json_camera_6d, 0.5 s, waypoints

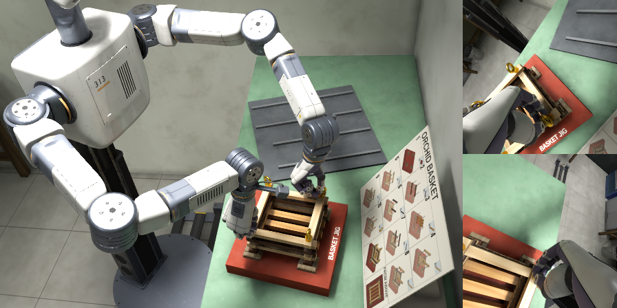R 57 186 1266, 29 30 91, -40 90 -17, 0, tips 18 46 119, 22 54 123, 4 58 123, -10 41 63, -22 39 56. L 239 102 1319, 50 76 41, 75 -15 -64, 0, tips 14 -45 120, 23 -63 125, 6 -54 122, -10 -40 63, -21 -39 56. Base. Camera 1198, -12 -70 -70
{"right": {"position": [0.057, 0.186, 1.266], "rotation": [0.868, 0.318, -0.382, -0.404, 0.900, -0.167], "gripper": 0.000, "thumb": [0.018, 0.046, 0.119], "index": [0.022, 0.054, 0.123], "middle": [0.004, 0.058, 0.123], "ring": [-0.010, 0.041, 0.063], "little": [-0.022, 0.039, 0.056]}, "left": {"position": [0.239, 0.102, 1.319], "rotation": [0.427, -0.632, 0.647, 0.753, -0.147, -0.641], "gripper": 0.000, "thumb": [0.014, -0.045, 0.120], "index": [0.023, -0.063, 0.125], "middle": [0.006, -0.054, 0.122], "ring": [-0.010, -0.040, 0.063], "little": [-0.021, -0.039, 0.056]}, "base": [0.000, 0.000, 0.000]}

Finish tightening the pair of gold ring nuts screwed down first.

{"right": {"position": [0.055, 0.185, 1.267], "rotation": [0.693, 0.494, -0.525, -0.596, 0.803, -0.030], "gripper": 0.000, "thumb": [0.018, 0.061, 0.113], "index": [0.021, 0.044, 0.120], "middle": [0.005, 0.045, 0.119], "ring": [-0.010, 0.041, 0.058], "little": [-0.021, 0.040, 0.052]}, "left": {"position": [0.240, 0.100, 1.319], "rotation": [0.661, -0.540, 0.520, 0.624, 0.012, -0.781], "gripper": 0.000, "thumb": [0.017, -0.057, 0.116], "index": [0.022, -0.049, 0.121], "middle": [0.006, -0.048, 0.120], "ring": [-0.010, -0.041, 0.057], "little": [-0.021, -0.041, 0.052]}, "base": [0.000, 0.000, 0.000]}
